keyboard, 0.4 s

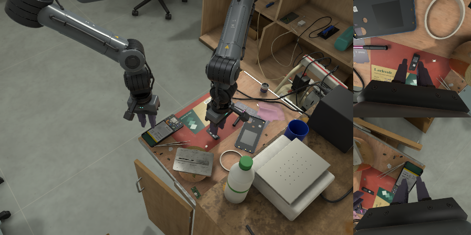R -109 863 620, 8 99 -8, -97 9 21, 24. L 136 905 625, 0 100 0, -70 0 -71, 27. Camera 1696, -1 80 60, 100 1 0

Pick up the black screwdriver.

R> d15 r18 w3 k5 q14 l4 z2 L> d18 r10 w16 q16 x3
